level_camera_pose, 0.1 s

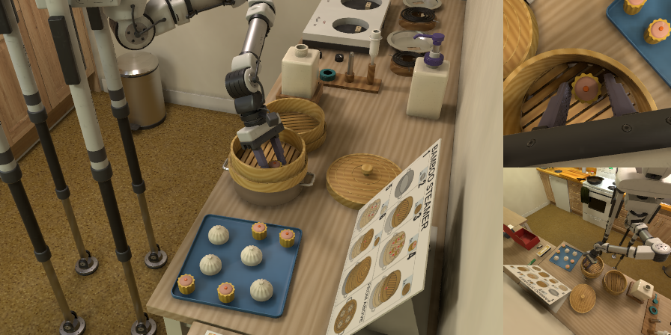R 33 868 1053, 33 89 -32, -69 0 -73, 46. Base. Camera 972, -2 64 77, 100 3 0
R508717513533589468431500427046 B500500500

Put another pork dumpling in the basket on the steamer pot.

R508714513
